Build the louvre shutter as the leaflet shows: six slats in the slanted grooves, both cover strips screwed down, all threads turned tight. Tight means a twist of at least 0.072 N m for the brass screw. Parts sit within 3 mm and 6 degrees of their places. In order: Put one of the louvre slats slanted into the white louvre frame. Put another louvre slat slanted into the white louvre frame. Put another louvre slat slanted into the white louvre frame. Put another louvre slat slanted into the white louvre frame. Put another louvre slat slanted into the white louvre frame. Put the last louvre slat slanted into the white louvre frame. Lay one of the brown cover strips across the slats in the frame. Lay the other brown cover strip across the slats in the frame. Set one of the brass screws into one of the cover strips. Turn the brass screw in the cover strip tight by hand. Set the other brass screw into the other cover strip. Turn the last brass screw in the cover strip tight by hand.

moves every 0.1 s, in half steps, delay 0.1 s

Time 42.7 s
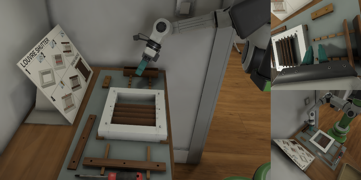C534 R507633483456587479506526596020e611560480

R509492592535500496500
R509496581531498496500
R506506554521498498500
R504518529510500498500
R502514510
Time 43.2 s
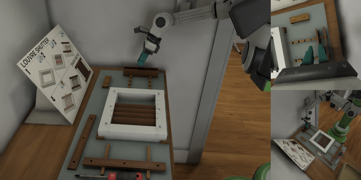C534 R509633503459591501506501600020e609556480

hold
R500500500
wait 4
R500510500
R500524500
R499534498
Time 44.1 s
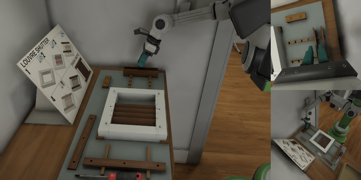C534 R509636504459591502506500600020e608558481

R499536498
R500534500
R500526500
R500514500
R500504500
